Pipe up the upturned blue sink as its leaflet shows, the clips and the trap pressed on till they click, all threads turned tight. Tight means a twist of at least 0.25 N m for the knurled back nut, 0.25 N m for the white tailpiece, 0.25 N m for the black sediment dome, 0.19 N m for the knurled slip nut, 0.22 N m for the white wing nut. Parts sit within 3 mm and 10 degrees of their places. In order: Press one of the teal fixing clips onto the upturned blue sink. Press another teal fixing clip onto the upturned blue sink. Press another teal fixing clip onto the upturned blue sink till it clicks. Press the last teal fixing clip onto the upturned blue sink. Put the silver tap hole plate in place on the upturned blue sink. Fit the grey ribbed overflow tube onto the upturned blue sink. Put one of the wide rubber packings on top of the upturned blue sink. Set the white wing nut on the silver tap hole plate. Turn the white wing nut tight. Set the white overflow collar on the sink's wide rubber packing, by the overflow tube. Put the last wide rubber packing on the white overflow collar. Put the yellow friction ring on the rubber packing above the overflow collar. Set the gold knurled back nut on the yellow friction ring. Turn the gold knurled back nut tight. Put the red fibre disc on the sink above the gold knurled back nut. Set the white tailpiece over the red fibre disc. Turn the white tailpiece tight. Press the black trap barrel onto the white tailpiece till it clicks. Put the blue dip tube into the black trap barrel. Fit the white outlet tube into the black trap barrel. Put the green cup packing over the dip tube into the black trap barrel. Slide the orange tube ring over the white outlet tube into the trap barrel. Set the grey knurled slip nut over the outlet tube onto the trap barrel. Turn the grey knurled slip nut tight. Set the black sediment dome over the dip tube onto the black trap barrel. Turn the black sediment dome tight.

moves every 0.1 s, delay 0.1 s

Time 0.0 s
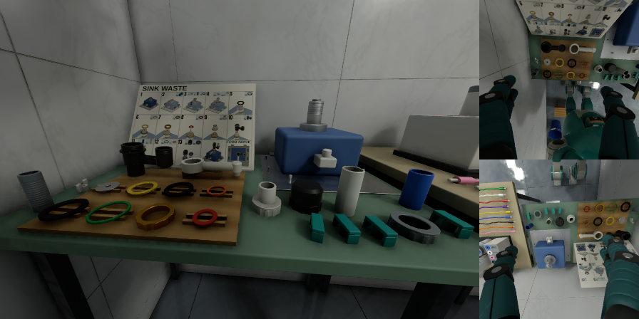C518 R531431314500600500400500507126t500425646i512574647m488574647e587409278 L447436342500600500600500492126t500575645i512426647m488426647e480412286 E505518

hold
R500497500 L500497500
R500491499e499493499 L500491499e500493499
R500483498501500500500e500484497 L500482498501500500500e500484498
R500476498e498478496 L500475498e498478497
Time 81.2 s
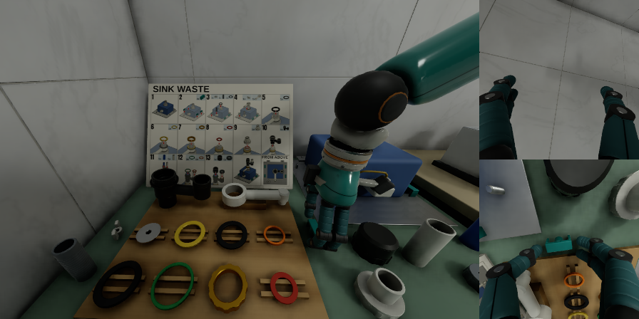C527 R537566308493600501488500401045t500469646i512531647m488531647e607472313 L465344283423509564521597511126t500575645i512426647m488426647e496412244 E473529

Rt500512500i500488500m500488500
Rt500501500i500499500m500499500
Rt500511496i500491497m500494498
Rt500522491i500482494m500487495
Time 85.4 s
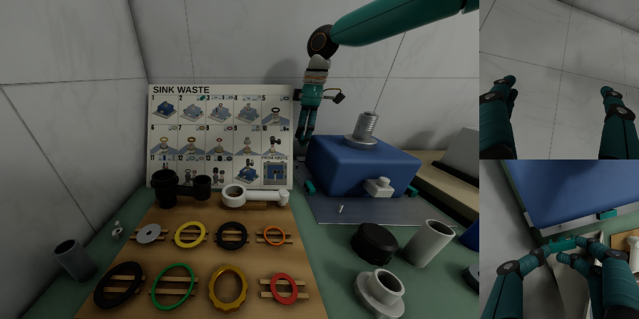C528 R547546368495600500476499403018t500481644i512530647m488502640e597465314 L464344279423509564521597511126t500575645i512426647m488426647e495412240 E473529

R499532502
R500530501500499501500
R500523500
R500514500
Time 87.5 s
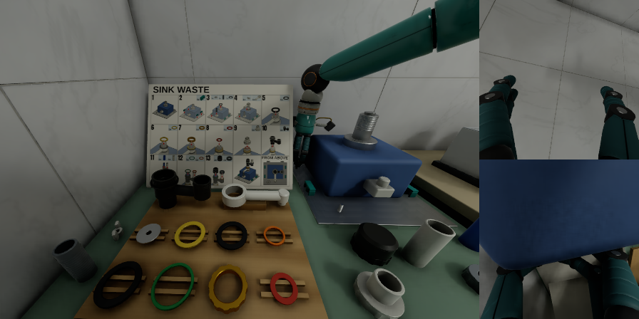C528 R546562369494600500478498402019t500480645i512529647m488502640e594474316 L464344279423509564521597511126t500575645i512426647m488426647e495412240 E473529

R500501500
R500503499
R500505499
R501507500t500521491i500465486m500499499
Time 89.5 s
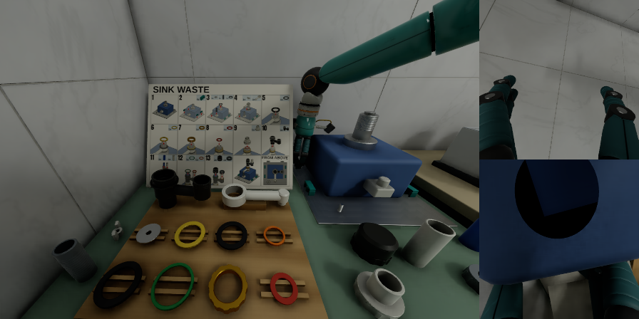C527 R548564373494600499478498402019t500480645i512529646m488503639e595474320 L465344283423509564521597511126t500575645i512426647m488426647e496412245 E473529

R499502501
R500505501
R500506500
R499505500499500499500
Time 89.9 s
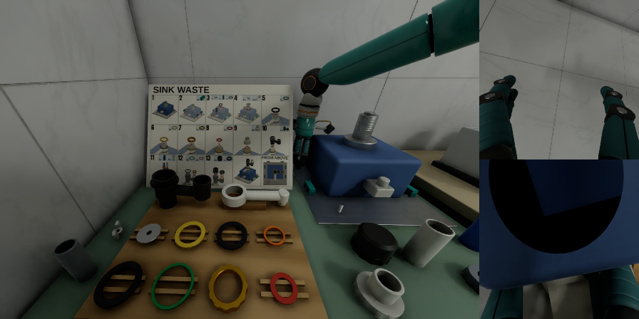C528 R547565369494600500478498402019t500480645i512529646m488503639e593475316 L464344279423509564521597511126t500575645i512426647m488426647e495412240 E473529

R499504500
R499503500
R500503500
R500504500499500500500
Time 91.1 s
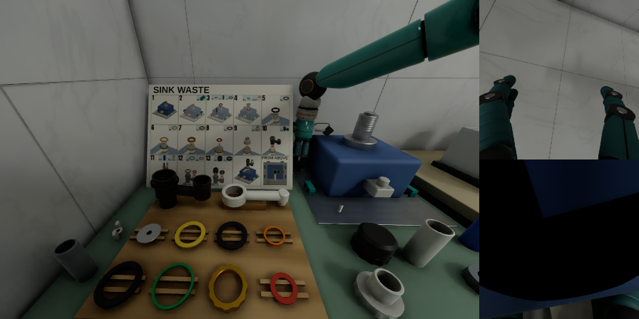C528 R547566369495600497478496402019t500480645i512529646m488503639e591477317 L464344279423509564521597511126t500575645i512426647m488426647e495412240 E473529

R500505498t500520492
R500505498499500499500
R500501501500500500500 L500500501
hold
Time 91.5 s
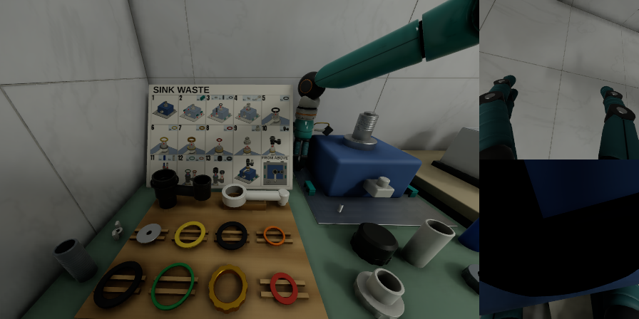C528 R547566369496600497478496402019t500480645i512529646m488503639e591477317 L464344279423509564521597511126t500575645i512426647m488426647e495412240 E473529

hold
R500501500
hold
R500503500
R500505500502500501500
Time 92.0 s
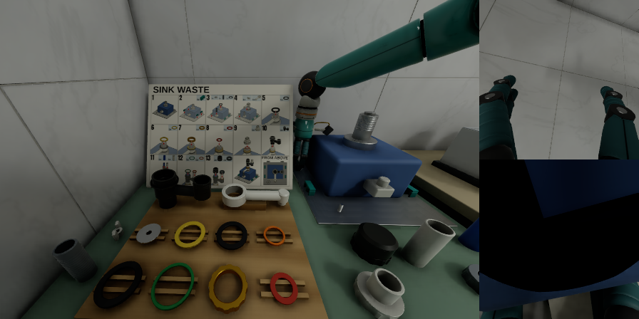C528 R547566369496600497478496402019t500480645i512529646m488503639e591477316 L464344279423509564521597511126t500575645i512426647m488426647e495412240 E473529

R500507500503501502500
R500510500
R500512500
R500514500t500526487i500471492
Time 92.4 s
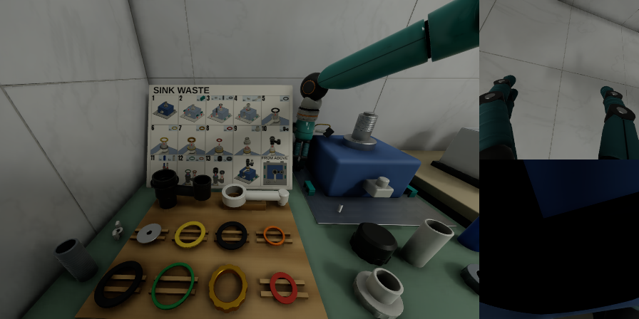C528 R548569370494600500477498403019t500481644i512530645m488503639e594479317 L465346279423509564521597511126t500575645i512426647m488426647e496414241 E473529

R500516500
hold
hold
hold
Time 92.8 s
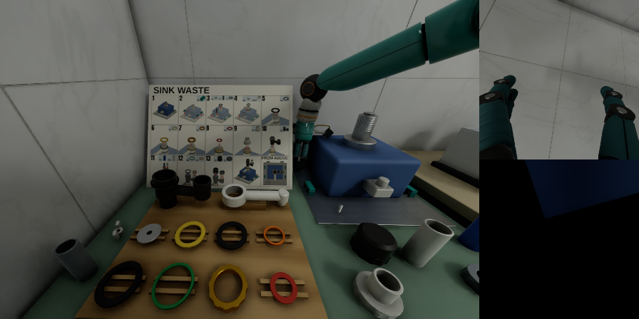C528 R548569371494600500477498403017t500484642i512533646m488503639e593479317 L465346280423509564521597511126t500575645i512426647m488426647e496414242 E473529

hold
R499504497t500521490
R499497497t500516493i500475495
R499497498t500506498i500491499
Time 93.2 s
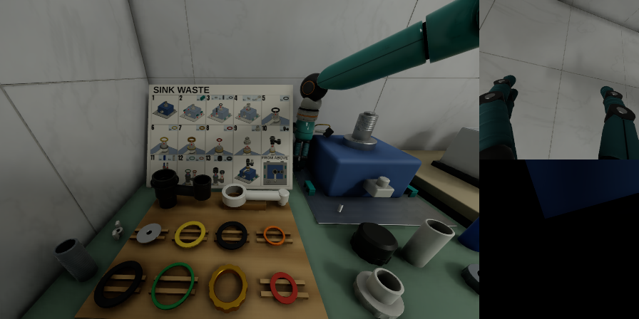C528 R548569370494600499477498403018t500483643i512532646m488503639e594479317 L465346280423509564521597510126t500575645i512426647m488426647e496414241 E473529

Rt500500499i500501499m500501500
R499498498t500499499i500502499m500502500
Rt500499499i500503499m500504500
Rt500498499i500505500m500505501
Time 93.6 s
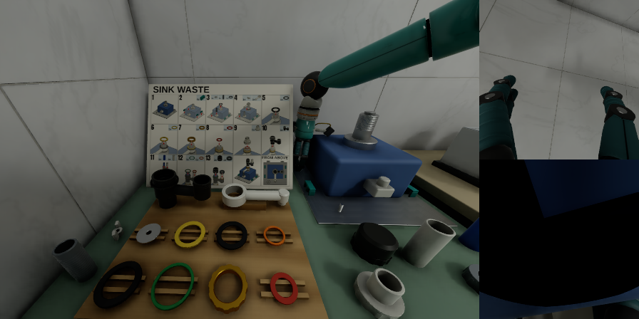C527 R548566373494600500478498403024t500479643i512534646m488505639e594476320 L465344283423509564520597511126t500575645i512426647m488426647e496412244 E473529

Rt500489501i500507500m500521505
Rt500486502i500504501m500523506
Rt500489502i500500501m500520505
Rt500495501i500496500m500512502
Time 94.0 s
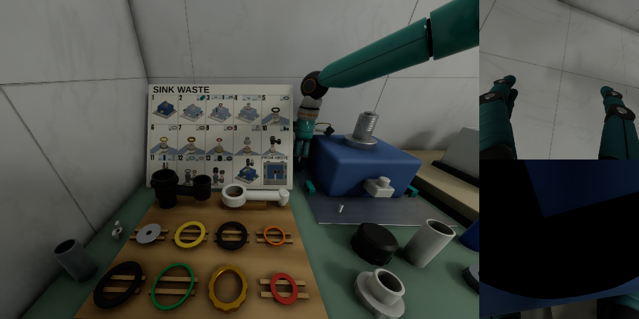C529 R547566369494600500478498403050t500467645i512540647m488527645e593476316 L464344279423509564521597511126t500575645i512426647m488426647e495412240 E473529

R500500500i500494500m500506501
R500494500
R500487500m500502501
R500476498
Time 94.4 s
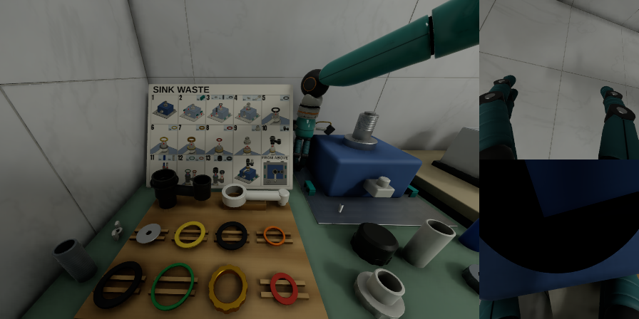C529 R547563369494600500478498403051t500465645i512534647m488533646e594475315 L464344279423509564521597511126t500575645i512426647m488426647e495412240 E473529

R500469494500499500500
R501468484500497500500
R501473472500496499500
R501483459500494499500e521478487
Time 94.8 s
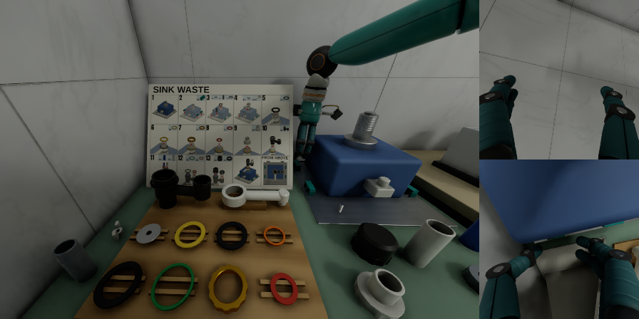C529 R547550362494600500481499402051t500465645i512534647m488533647e601466312 L464344279423509564521597511126t500575645i512426647m488426647e495412240 E473529

R499491449499493499500
R491496448499492500500
R481497453500491500500
R468497462500491499500
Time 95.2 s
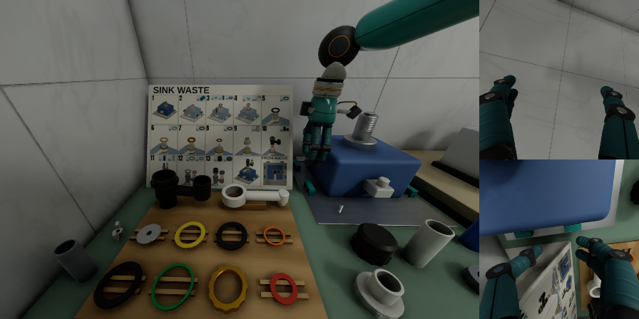C528 R543547340495600500493500400051t500465645i512534647m488533647e608461307 L464344279423509564521597511126t500575645i512426647m488426647e495412240 E473529

R456497470500492499500
R448496475499492499500
R444496478499491499500e459512524
R443496479500491499500
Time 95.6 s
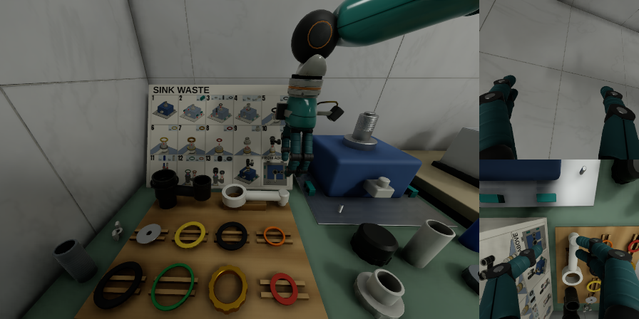C529 R522545328497600499506499400051t500465645i512534647m488533647e595466316 L464344279423509564520597511126t500575645i512426647m488426647e495412240 E473529

R442496478500491499500
R442495478500492500500
R443496479500492500500
R443495479500491500500
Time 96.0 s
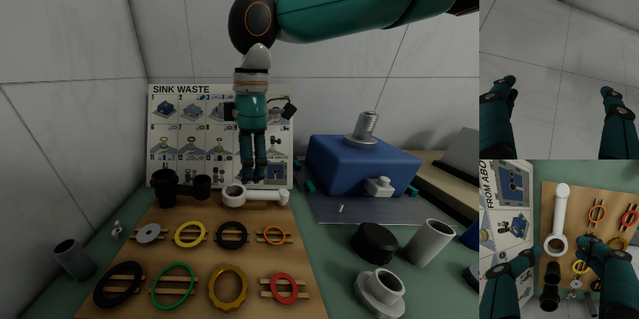C527 R498543323498600499519500402051t500465645i512534647m488533647e573471327 L465344283423509564521597511126t500575645i512426647m488426647e496412244 E473529

R444495478500491499500e441504504
R443496478500492499500e440502499
R444496479500492500500e442502495
R447499479500492500500
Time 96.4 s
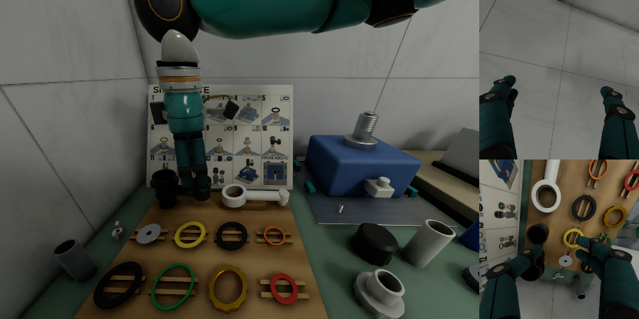C529 R472541309500600499531499405051t500465645i512534647m488533647e546473323 L464344279423509564521597511126t500575645i512426647m488426647e495412240 E473529

R452503481500493500500
R462513486500494500500
R475523491501496500500
R488531495
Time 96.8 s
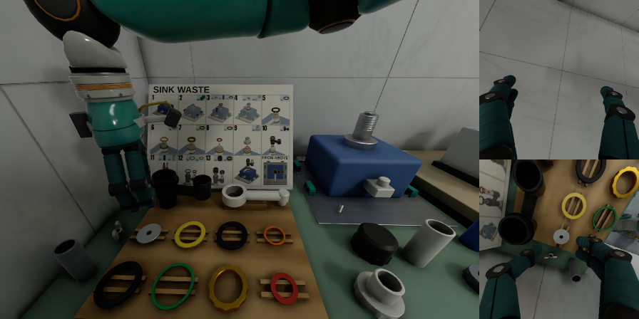C528 R456547302501600499540499408051t500465645i512534647m488533647e528477318 L464344279423509564521597511126t500575645i512426647m488426647e495412240 E473529

R495533499
R500527500
R500518500
R500508500
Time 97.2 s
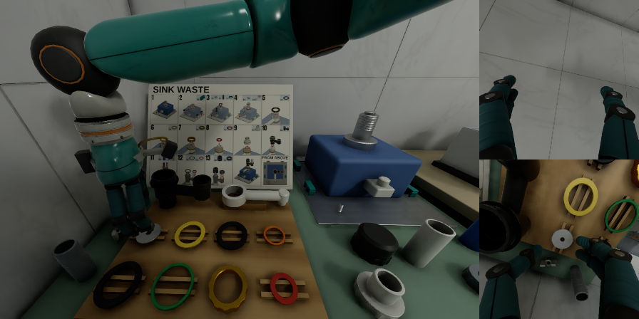C527 R455558306500600499540499408051t500465645i512534647m488533647e527484320 L465344283423509564521597511126t500575645i512426647m488426647e496412245 E473529

hold
hold
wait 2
R500501499
R500502497
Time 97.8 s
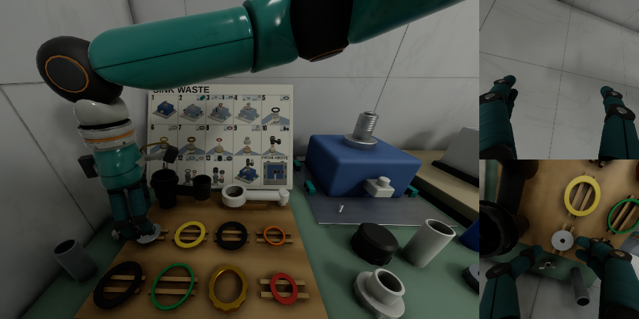C529 R454558302500600500540500408051t500465645i512534647m488533647e527484315 L464344279423509564521597511126t500575645i512426647m488426647e495412240 E473529

R500504496499499500500
R500505497
R500505499
R500506500
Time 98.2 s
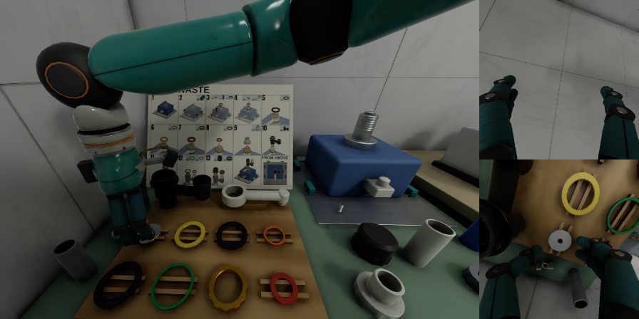C529 R454560301500600499541499409051t500465645i512534647m488533647e526485315 L464344279423509564521597511126t500575645i512426647m488426647e495412240 E473529

R500506500
R500506500
R500506500
R500506500
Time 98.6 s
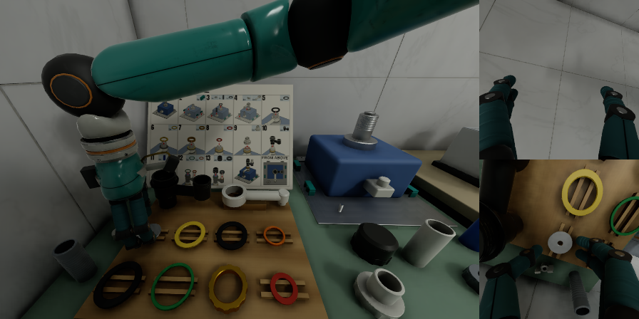C529 R454563301500600499540499409051t500465645i512534647m488533647e526487314 L464344279423509564521597511126t500575645i512426647m488426647e495412240 E473529

R500505500
R500505500
R500506500
R500506500
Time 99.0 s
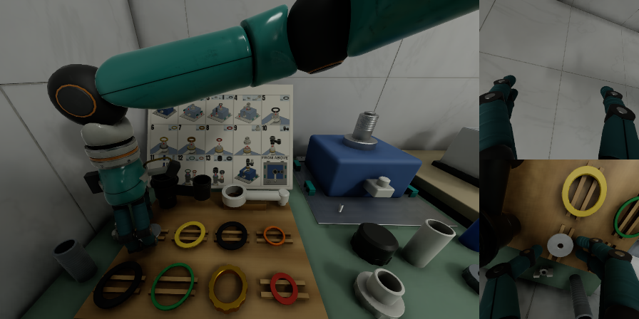C529 R454565301500600499541499409051t500465645i512534647m488533647e526488314 L464344279423509564521597511126t500575645i512426647m488426647e495412240 E473529

R500505500
R500505500
R500505500
R500500500
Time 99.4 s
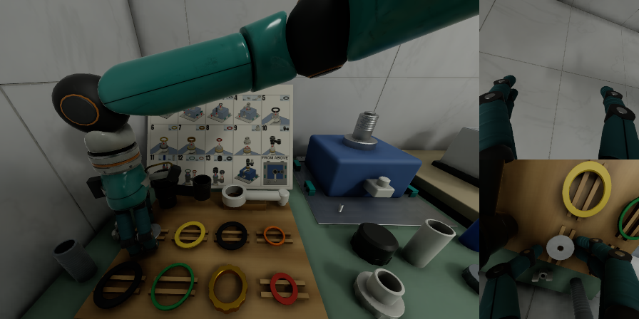C529 R454567301500600499541499409051t500465645i512534647m488533647e526489313 L464344279423509564521597511126t500575645i512426647m488426647e495412240 E473529

hold
hold
hold
hold
hold
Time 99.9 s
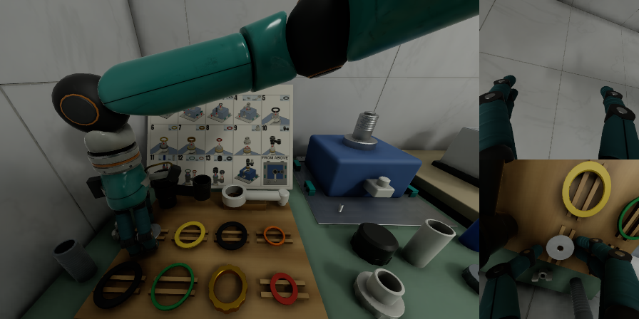C529 R454567301500600499541499409051t500465645i512534647m488533647e526489313 L464344279423509564521597511126t500575645i512426647m488426647e495412240 E473529

R500501500
Rt500504500i500496500m500496500
Ri500495500m500495500
Rt500505500i500495500m500495500
Rt500505500i500495500m500495500
Ri500495500m500495500
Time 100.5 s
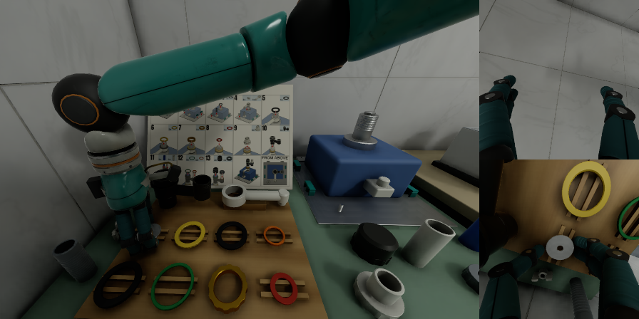C528 R454567301500600499541499409043t500469645i512529647m488530647e526489314 L464344279423509564521597511126t500575645i512426647m488426647e495412240 E473529

Rt500505500i500495500m500495500
Rt500499500i500500499m500495500
Rt500501500i500499500m500499500
Rt500504499i500496499m500497499
Rt500505499
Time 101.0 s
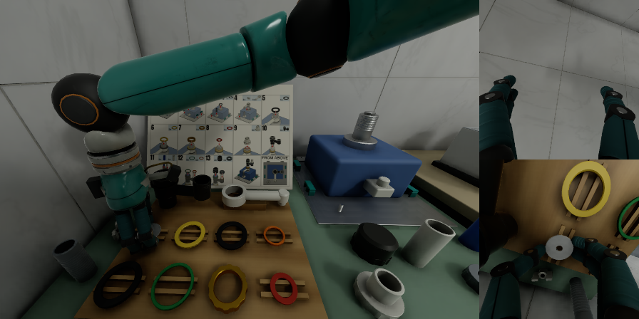C528 R454567301500600499541499409039t500471646i512527647m488527647e526489313 L464344279423509564521597511126t500575645i512426647m488426647e495412240 E473529

Rt500505499
hold
hold
R500497500
R501492500
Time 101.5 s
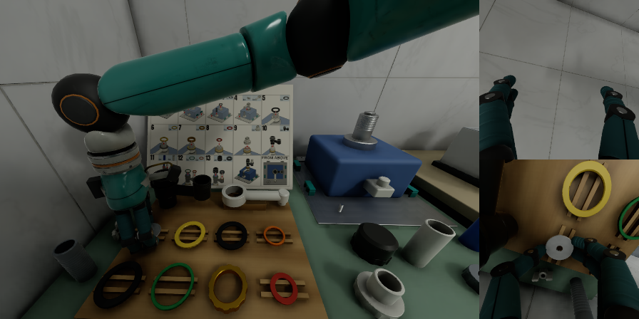C528 R454567301500600499541499409038t500472645i512526646m488527646e526489314 L464344279423509564521597511126t500575645i512426647m488426647e495412240 E473529

R503481501500503500500
R508472501500507500500
R518467503501514500500
R527467504501520500500
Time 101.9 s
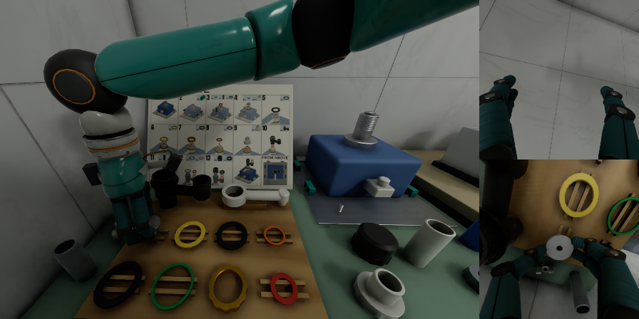C527 R458558305500600499534499406038t500472645i512526646m488527646e532483322 L465344283423509564521597511126t500575645i512426647m488426647e496412245 E473529

R536470505500527499500
R542472506500532499500
R545475507500533500500
R546479507500533500500e546485508
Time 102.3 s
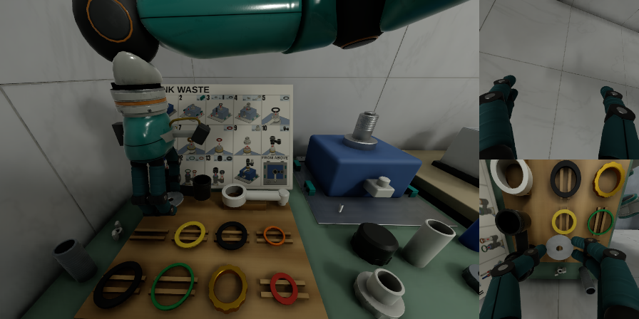C529 R473544304500600500492500400038t500472645i512526646m488527646e548478323 L464344279423509564521597511126t500575645i512426647m488426647e495412240 E473529

R547487507500534500500
R546496507500534500500
R548505507500534499500
R549512507500533499500
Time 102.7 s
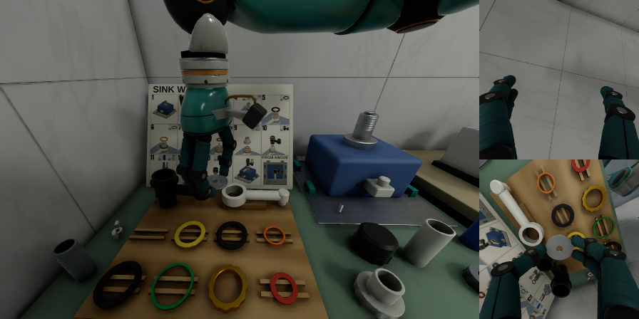C527 R495540311499600500444500417038t500472645i512526646m488527646e571474327 L465344283423509564521597511126t500575645i512426647m488426647e496412245 E473529

R549515507500533500500
R549515507500533500500
R550515508500534500500
R550516508500534500500
